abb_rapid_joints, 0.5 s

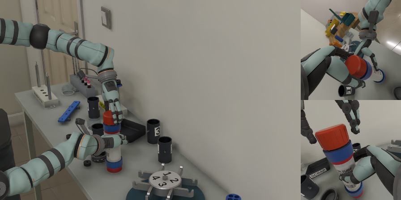R joints 8 12 -24 94 34 -34 67, 478 -39 936, 23 83 -50, 96 -27 0, 41, tips 14 12 104, 18 66 105, 5 66 105. L joints 69 29 -67 78 107 -64 -13, 482 -30 1025, 0 2 -100, -10 99 2, 73, tips 12 2 104, 17 -85 105, 3 -82 105. Torso joints 385. Base. Camera 131 -1403 1712, 31 86 -41, 94 -34 -2
T_ROB_R: MoveAbsJ [8.2,12.2,-24.3,94.2,34.5,-34.1,66.9], vmax, fine, tool0;
T_ROB_R: g_MoveTo 41.3;
T_ROB_R: Set_thumb [13.9,12.3,104.3];
T_ROB_R: Set_index [18.3,66.2,105.4];
T_ROB_R: Set_middle [4.6,66.1,105.2];
T_ROB_L: MoveAbsJ [68.8,28.6,-67.4,77.7,107.1,-63.5,-12.8], vmax, fine, tool0;
T_ROB_L: g_MoveTo 73.1;
T_ROB_L: Set_thumb [12.1,1.9,104.2];
T_ROB_L: Set_index [17.2,-85.3,105.0];
T_ROB_L: Set_middle [3.0,-82.3,105.0];
Set_torso [384.9];
Set_base [0.0,0.0,0.0];

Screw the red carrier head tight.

T_ROB_R: MoveAbsJ [8.3,12.1,-24.3,93.8,34.4,-33.9,66.8], vmax, fine, tool0;
T_ROB_R: g_MoveTo 26.2;
T_ROB_R: Set_thumb [16.1,55.3,87.3];
T_ROB_R: Set_index [16.9,37.7,96.5];
T_ROB_R: Set_middle [3.7,51.5,101.6];
T_ROB_L: MoveAbsJ [70.9,28.8,-75.3,95.8,63.1,-77.8,86.2], vmax, fine, tool0;
T_ROB_L: g_MoveTo 65.2;
T_ROB_L: Set_thumb [12.3,-2.3,104.1];
T_ROB_L: Set_index [17.4,-80.3,105.0];
T_ROB_L: Set_middle [3.7,-77.6,105.2];
Set_base [0.2,-0.1,0.0];
